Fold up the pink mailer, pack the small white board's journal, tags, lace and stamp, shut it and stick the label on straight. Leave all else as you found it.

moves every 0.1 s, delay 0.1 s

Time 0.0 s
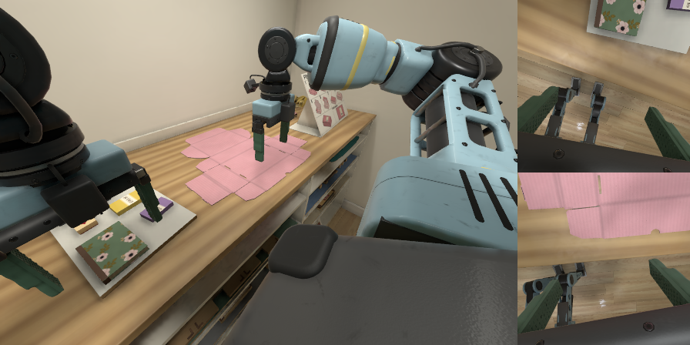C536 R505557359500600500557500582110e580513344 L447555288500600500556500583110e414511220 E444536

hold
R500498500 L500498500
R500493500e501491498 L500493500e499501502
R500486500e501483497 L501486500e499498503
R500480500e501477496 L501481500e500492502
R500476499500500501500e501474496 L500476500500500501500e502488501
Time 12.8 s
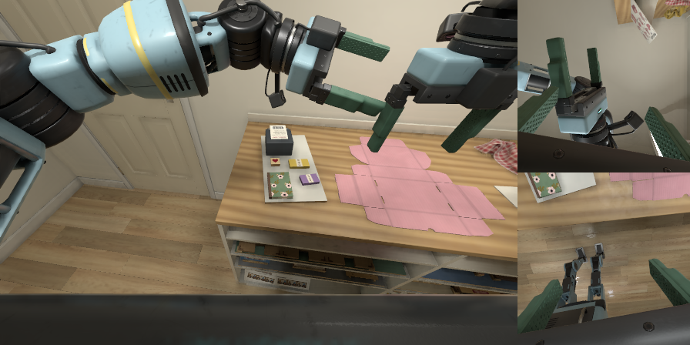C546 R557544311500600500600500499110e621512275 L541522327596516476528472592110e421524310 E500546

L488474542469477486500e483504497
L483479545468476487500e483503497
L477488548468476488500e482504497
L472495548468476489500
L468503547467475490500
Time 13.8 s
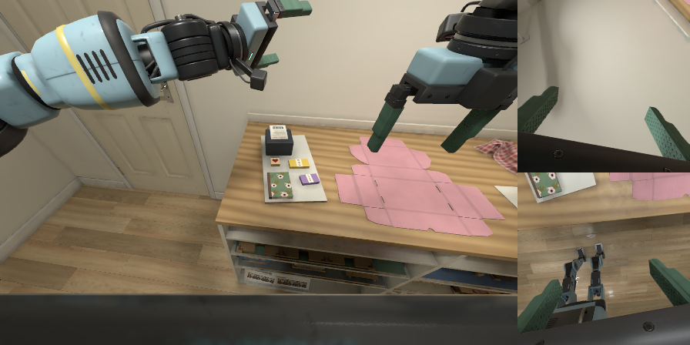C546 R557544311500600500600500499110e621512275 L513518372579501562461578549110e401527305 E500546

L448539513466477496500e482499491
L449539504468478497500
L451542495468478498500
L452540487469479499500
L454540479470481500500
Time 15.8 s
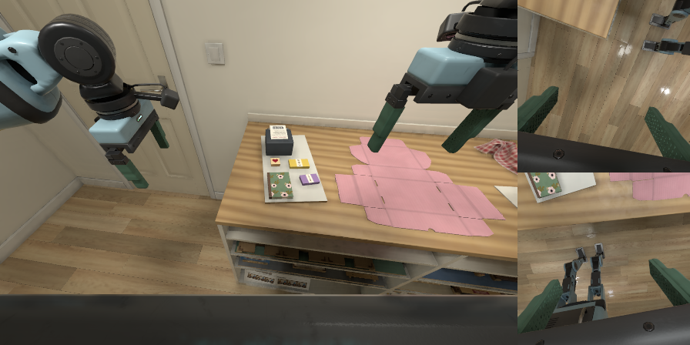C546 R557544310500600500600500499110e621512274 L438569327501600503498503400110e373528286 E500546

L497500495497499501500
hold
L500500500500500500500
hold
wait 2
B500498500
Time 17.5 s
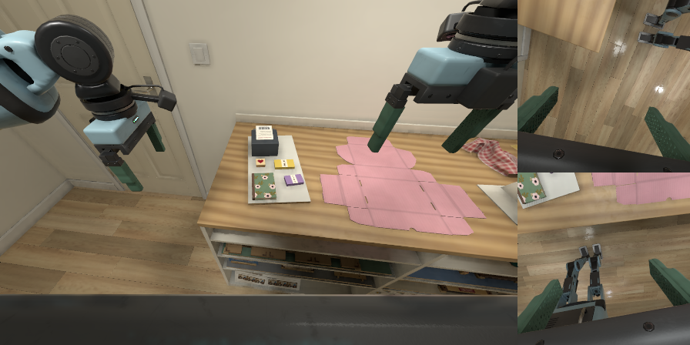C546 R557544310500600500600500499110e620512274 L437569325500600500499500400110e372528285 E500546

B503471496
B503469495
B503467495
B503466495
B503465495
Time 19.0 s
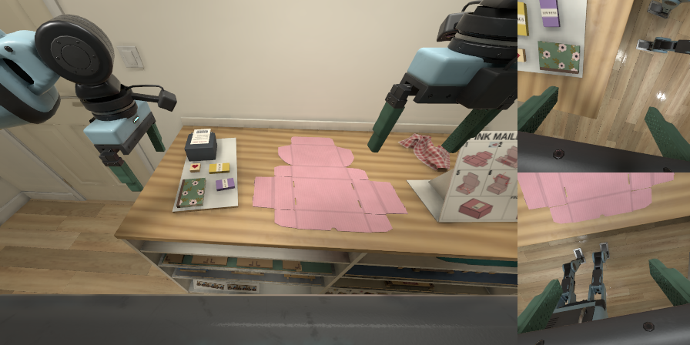C546 R557544310500600500600500499110e619512274 L437569325500600500499500400110e371528285 E500546

B503462494
B503463494
B503464495
B503466495
B504467495
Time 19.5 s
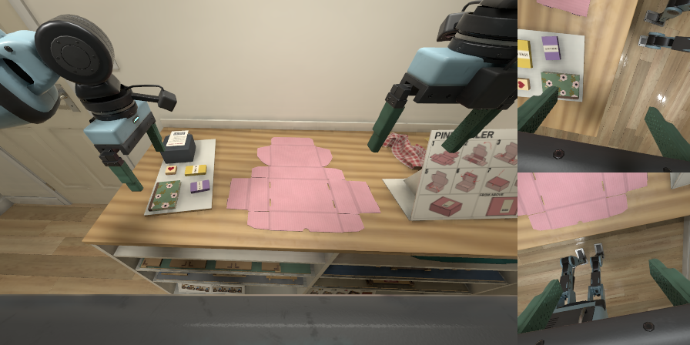C546 R557544310500600500600500499110e619512274 L437569325500600500499500400110e371528285 E500546

B503469495
B503470495
B503472496
B502474496
B502476496
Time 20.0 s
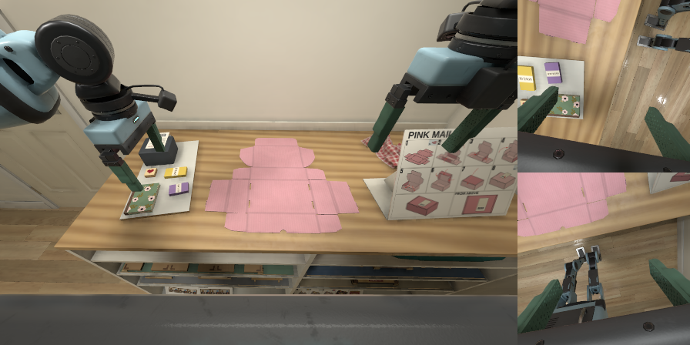C546 R557544310500600500600500499110e619512275 L437569325500600500499500400110e371528285 E500546

B502479497
B502481498
B502483498
B501486497
B501489498
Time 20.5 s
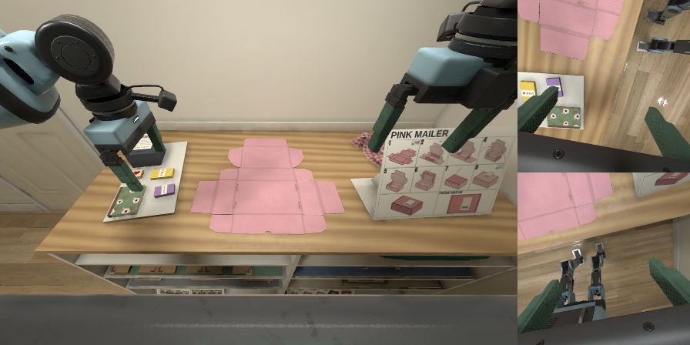C546 R557544310500600500600500499110e620512274 L437569325500600500499500400110e372528285 E500546

B501492499
B501494499
hold
hold
hold
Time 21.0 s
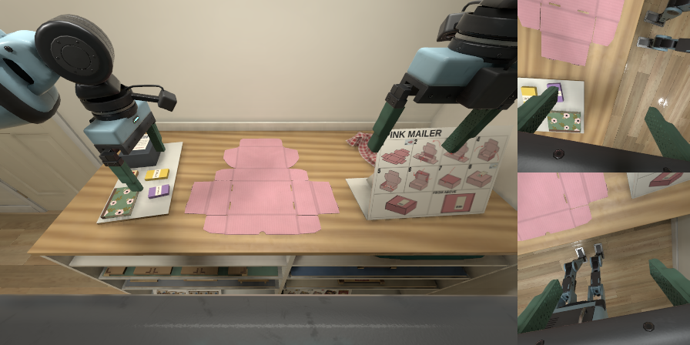C546 R557544310500600500600500499110e621512274 L437569325500600500499500400110e373528285 E500546

R498518515501500500460
R499536531502500500460
R499543538503500500460
R498542538503500500460 L501503504500500500460
R498542537503500500460e493514515 L501515516503502500460
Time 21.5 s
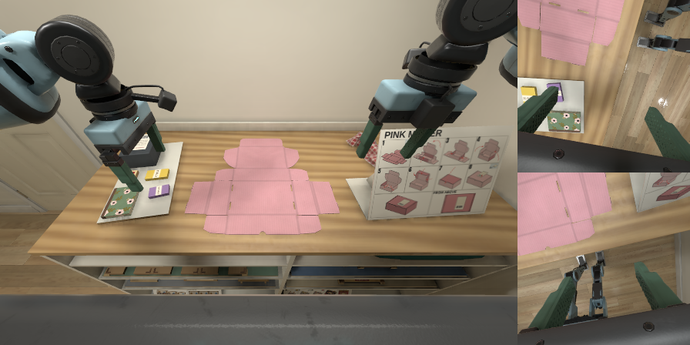C546 R556559323500600502600500499069e620517279 L437569325500600500499500400110e373528285 E500546

R498542537504500500460e492515515 L501530531506503499460
R498542537504500500460e490516516 L502538539507503499460
R498543538504500500467e488516517 L502538540507504499460
R498543538 L502538540508504500460
R498542536503500500500 L502538539508503500460
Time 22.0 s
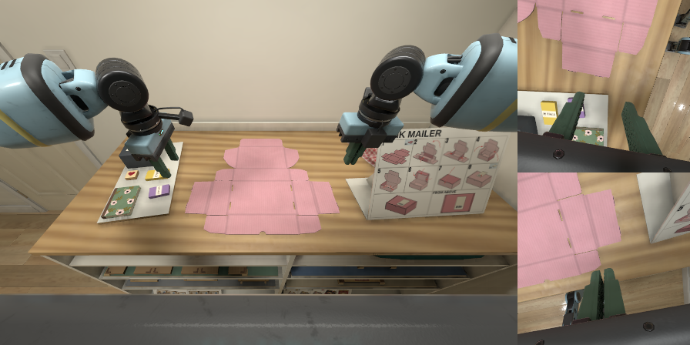C546 R555582343500600507600500499000e615526288 L438586343502599510493510401041e376534290 E500546

R498541537504500500500 L502537539508504499466
R498542537504500500500 L503537539508504499500
R498542537504500500500e480519517 L502537540508503499500
R498542537504500500500e477519517 L502537540508504499500
R498541537504499500500 L503537539508504499500
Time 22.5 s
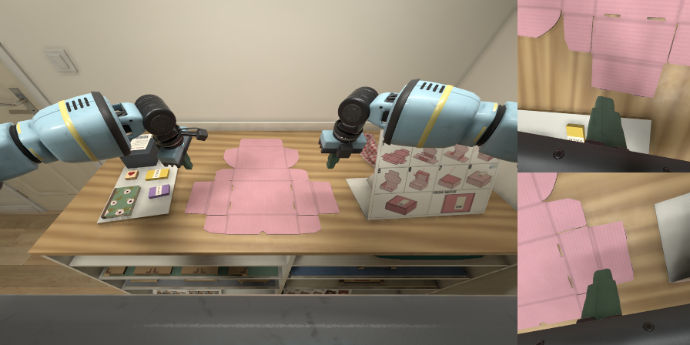C546 R554604363500599512600500498000e605537298 L439607364504597524487524404000e383545296 E500546

R498542537504499500500 L503538538507503499500e520518512
R498544533503500500500 L502541534506503500500
R499546528 L502543529505502500500
R499547522502500500500 L501545521
R499546516 L501543514
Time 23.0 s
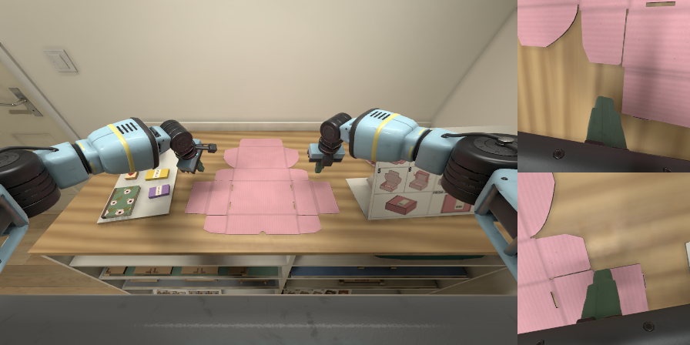C546 R553626379500599516600500499000e590552306 L440627381506595532483533407000e394556302 E500546

R500536509 L501534507
R500524504 L500523503
R500514502e493505501 L500511502
R500515502
L500510501499500500500
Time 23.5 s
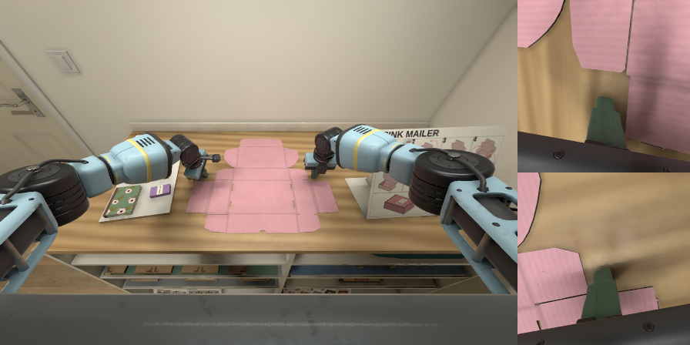C545 R553640386500598518600501499000e581561310 L440640387506594534483535408000e401565306 E500546

hold
hold
R498508497 L500506497
R497502491 L500502492
R495501482498500500500 L500501483495499501500e490493498
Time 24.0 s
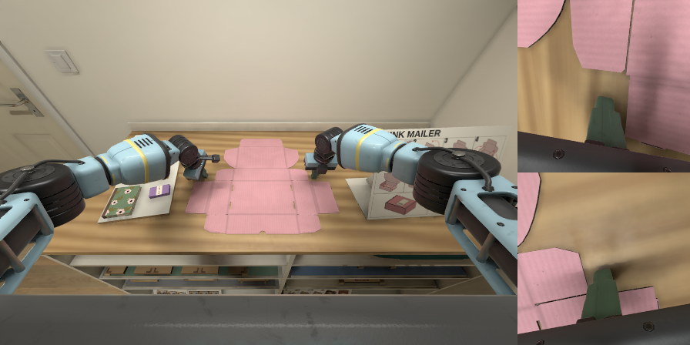C546 R553639384500598518600500499000e582560308 L440640385506594535483535408000e400565304 E500546

R493501474496500500500 L499502474492497501500e493493498
R491501473495500500500 L499502472491496502500
R491501477495500500500 L499502475491496501500
R491501481495499500500 L498502479491496501500
R493501482496500501500 L496502481491496501500
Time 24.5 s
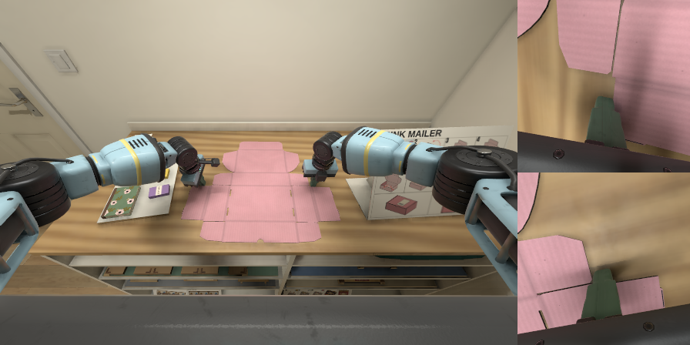C546 R550639372501599512600499499000e589557306 L439640373503597523488523403000e396562302 E500546

R495501482496500501500 L496502481491496501500
R496501482496500500500 L495502481492496501500
R495501484496500500500 L495502483492496500500
R495501486496500500500 L495502485492496500500
R495501488496500500500 L495502487492496500500
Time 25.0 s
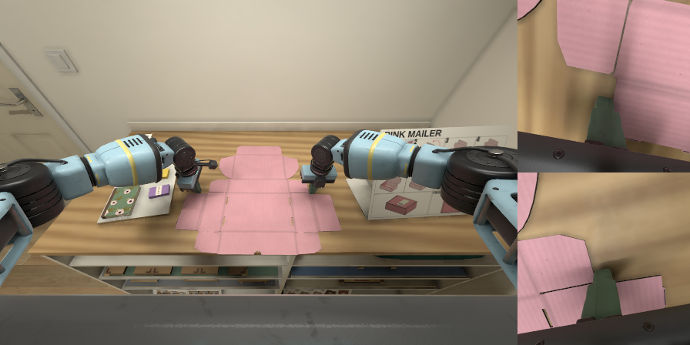C546 R547639363500600505600500499000e592557305 L437640364501600508495508400000e394562301 E500546

R496501490496500500500 L496502489493497500500
R496501493e498497502 L496501492496498500500
R497502495 L497501495
R498501497 L498501498
L499501499
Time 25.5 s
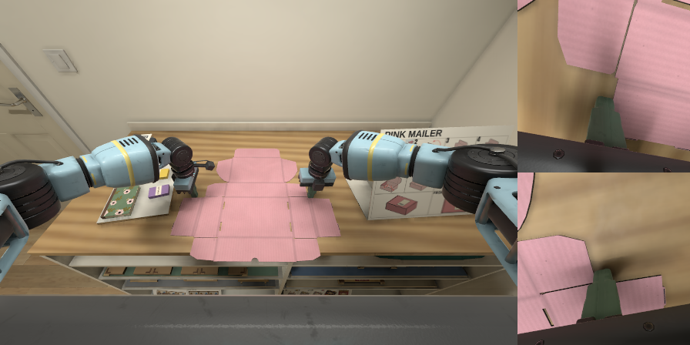C546 R545639359500600501600500499000e592556305 L435640359500600500499500400000e392562300 E500546

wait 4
R500502500 L500502500
hold
L501502500
hold
hold
L500486502e500490502
L503471503499500500540
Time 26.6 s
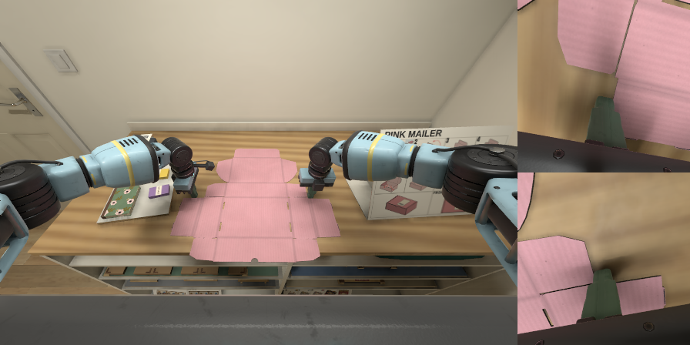C546 R545639359500600500600500499000e592556305 L435641359500600500499500400000e392562300 E500546

L519471503500500500540
L537486498500501500540
L548491497500501501540
L551492497500500501540e531497515
L550495498500500500540e532498514
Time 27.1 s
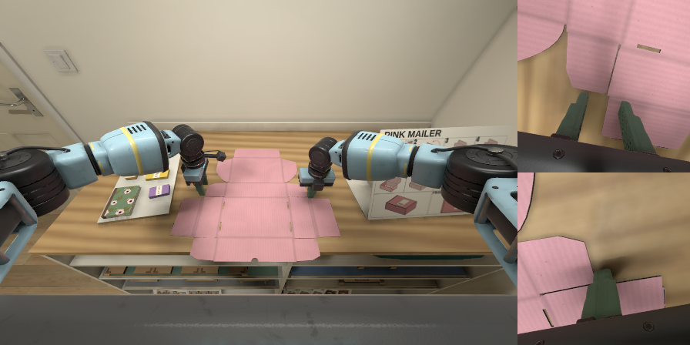C546 R545640359500600500600500499000e592556305 L449630360500600500498500400047e399557305 E500546

R501500500 L548500498500501499540e533502512
R502494501 L540516498500501500535e532510508
R500487504500500501540 L529530499500500500500e529517504
R488488511500501505540 L516530499
R478495516500501508539 L505520500
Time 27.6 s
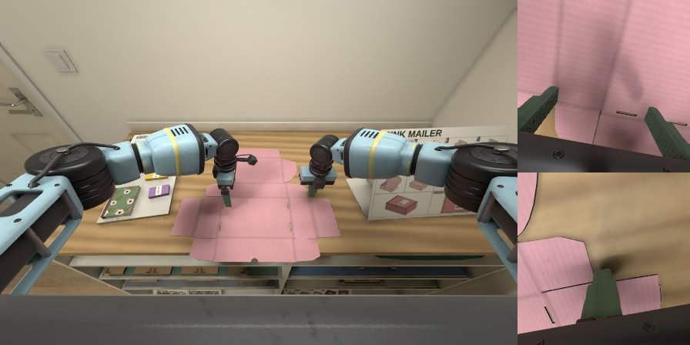C546 R545637360499600500600501499005e592555305 L471635358500600500498500400110e416560310 E500546

R483508511500501506500 L500516500
R494517504 L499514500
R500515500 L499514500
hold
hold
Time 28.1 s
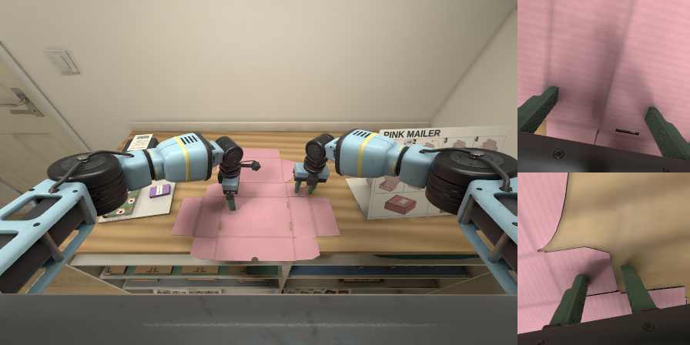C545 R539639365491600501600509498044e587559307 L473640360500600500498500400110e419564311 E500546

R498503503
R496501505
R492501505
R489501505
R491499503
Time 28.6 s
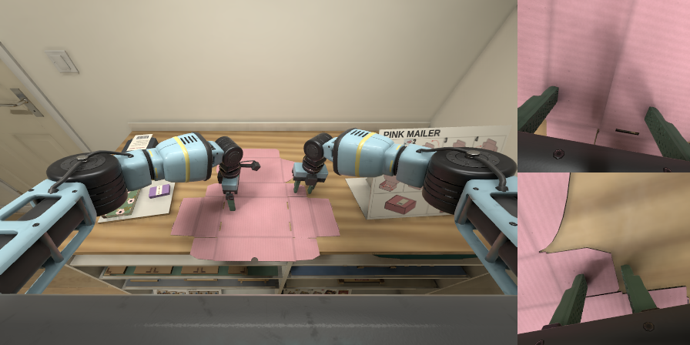C545 R538639365493600500600507497044e585559308 L473640360500600500498500400110e419564311 E500546

R494496503500499503500
R496491502500499508500
R495486502500500514500
R494484502500500518500
R491482502501500519500e521500491
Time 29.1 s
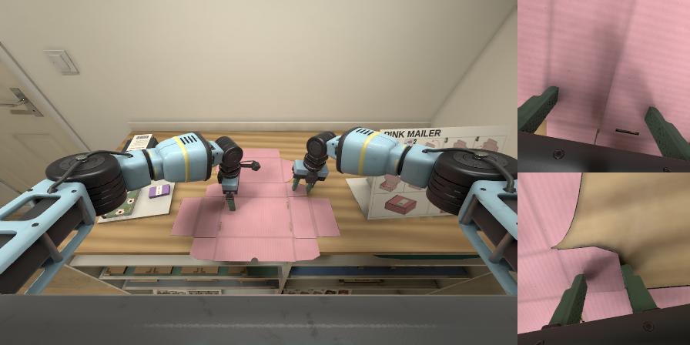C545 R536637365486599500599514498045e589559306 L473640359500600500498500400110e418564310 E500546

R484479503501500514500
R476477503500499508500
R469480503500499499500
R463487502500500492500
R456496502500500487500 L500514499
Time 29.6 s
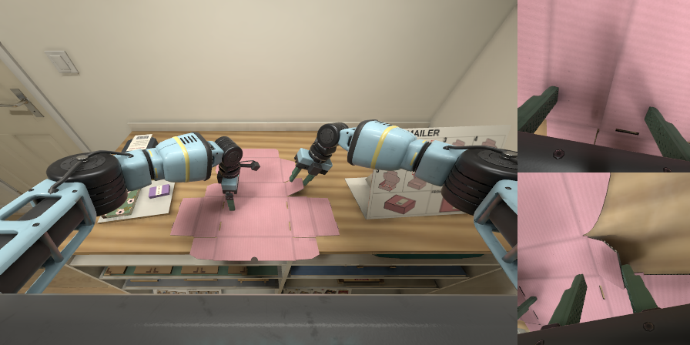C545 R531624366468595501595532498046e592556306 L472640360499600500499500400110e418564311 E500546

R453507503500499486500
R456520503500499489500
R464530503500499492500e454511507
R478536503e467516502
R483530503e478516499
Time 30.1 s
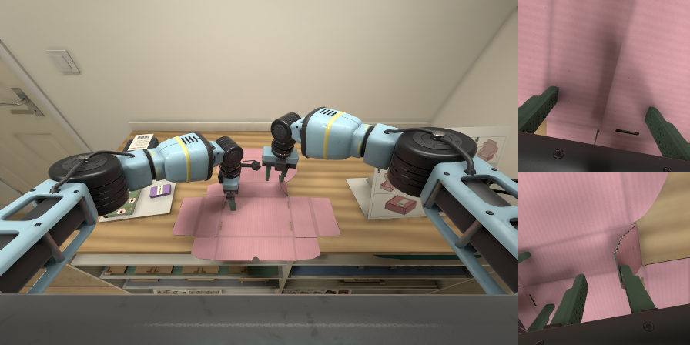C545 R510625366492600499600508498044e567553313 L474640360500600500498500400110e420564311 E500546

R490520503
R495516501
R505491501500498499500
R515466500500496498500
R520457497501492497500
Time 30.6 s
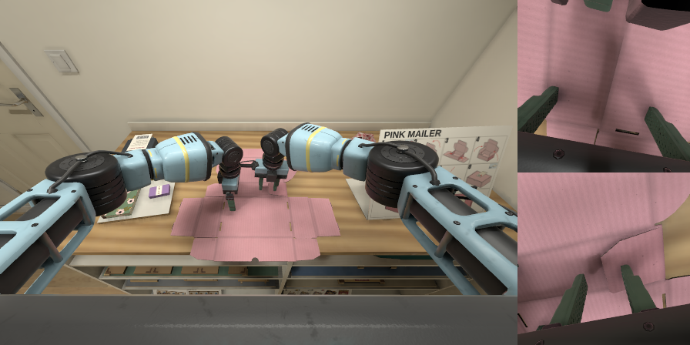C545 R505633365492600500600508500044e561558312 L473640359500600500498500400110e419564310 E500546

R520464491501488496500e525472500
R513477486501485496500
R505489481502483496500
R500499477503482496500
R497501477504482497500
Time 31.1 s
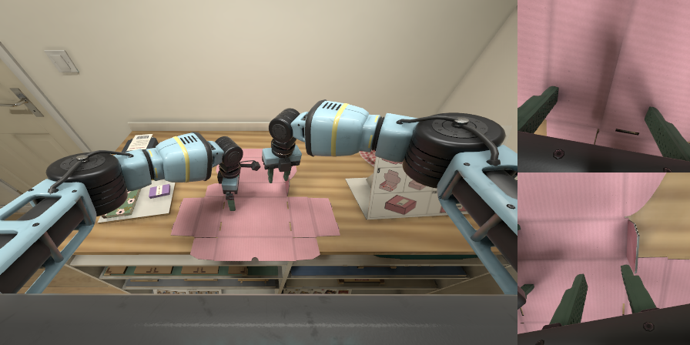C545 R513617360498600502598502520044e573546312 L473640360500600500498500400110e419564310 E500546

R496502477503483497500
R496502476503483497500
R496502476503483497500e505491499
R496502477503483497500
R496502477503483497500
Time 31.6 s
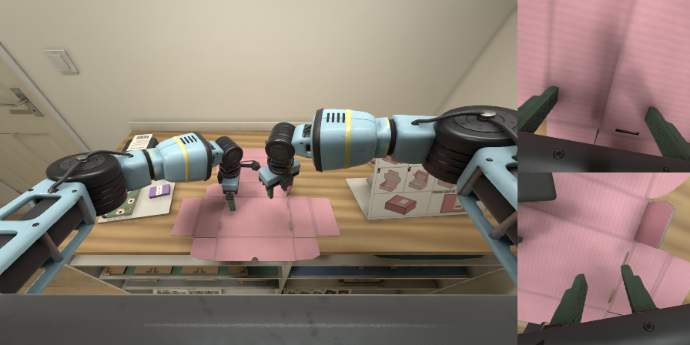C545 R511617345502599511584492553044e578542311 L473640359500600500498500400110e419564310 E500546

R496502477504483497500
R496502476504483496500
R496502476503483496500
R495502476503482497500
R495502477504482497500e496493501
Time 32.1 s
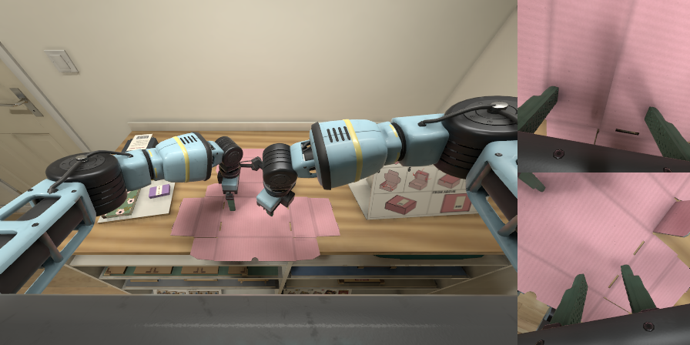C545 R509618331504598519562482576044e579539311 L473640359500600500498500400110e419564310 E500546

R495502476504483497500e494492501
R495502476503483497500
R495501477503483497500
R495504477504483496500
R492510477506484496500
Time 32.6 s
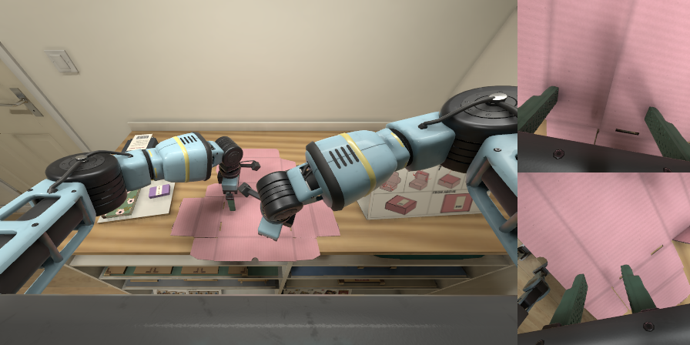C545 R506618317502596528532473591044e576536311 L473640359500600500498500400110e419564310 E500546

R489516478507485495500
R487523480509486495500
R487529483510488495500
R491537489510493497500e464527501
R496540498509497499500e474529499
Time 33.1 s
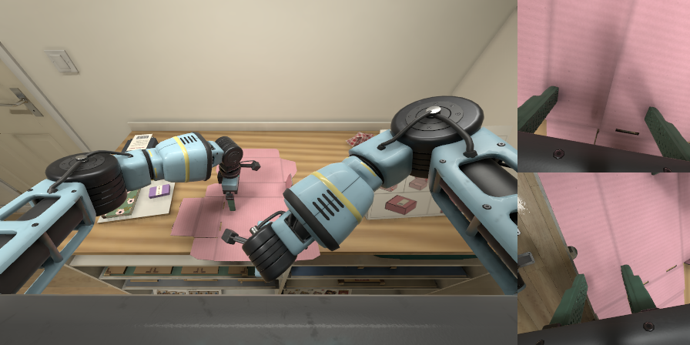C545 R501626306501591541506459591044e561542313 L473640359500600500498500400110e419564310 E500546

R500527508
R501508515501500500500
R501494513
R500486510500501500500
R500481512499501500500
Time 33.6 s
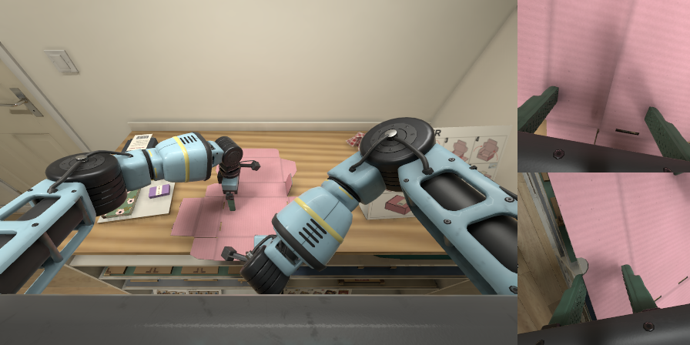C545 R500638307501587549501451587045e555549313 L473640360500600500499500400110e419564310 E500546

R499479515497501500500
R499481519492501500500
R500483523487500501500
R501485526485500501500
R501488528485501501500
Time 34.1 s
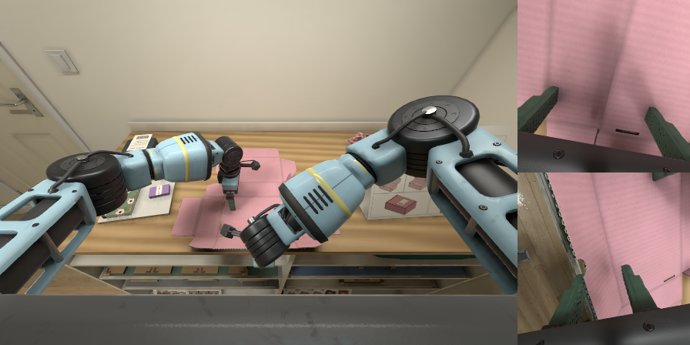C545 R500628312501593537501463593045e563540313 L473640360500600500499500400110e419564310 E500546

R500492531485501501500
R500497533484500501500e508501499
R501504534484500501500
R501510535486501500500
R502517532491501500500
